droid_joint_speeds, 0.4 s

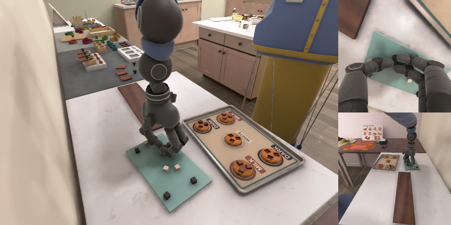R joints 99 25 -114 82 -70 11 48, 883 -148 799, 0 0 -100, -16 99 0, 3, tips 0 -14 159, 15 14 161, -15 9 159. Torso joints 619. Camera 1164 145 1219, -60 -55 -58, -66 75 -5

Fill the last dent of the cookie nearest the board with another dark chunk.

[0.01, 0.00, 0.00, 0.00, -0.01, 0.00, 0.00, 1.00, 0.000, 0.000, 0.000, 0.000, -0.003, 0.000, 0.000, 0.000, 0.000, 0.000]
